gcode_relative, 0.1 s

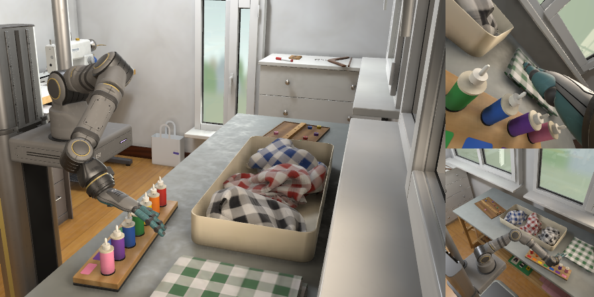R 479 -398 64, 17 -4 -98, 97 -17 17, 25, tips 46 87 63, 23 120 82, 3 129 85. Base. Camera 929 -1208 580, -27 91 -32, 96 30 2

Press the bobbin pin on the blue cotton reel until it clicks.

G91 G1 X-0.2 Y0.2 Z-8.9 A0.0 B0.0 C0.0 S24.8
